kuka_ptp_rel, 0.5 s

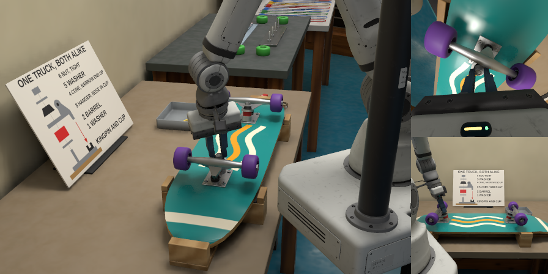R joints -58 20 134 -29 31 -86, 301 276 953, 20 -17 -97, 18 97 -13, 18. Torso joints 553. Base. Camera -651 718 1489, 83 -36 -43, -41 -91 -3

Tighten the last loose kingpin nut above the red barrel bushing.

PTP_REL {A1 -0.06, A2 -0.03, A3 0.15, A4 -0.32, A5 -0.33, A6 2.39}
GRIP(0.0)
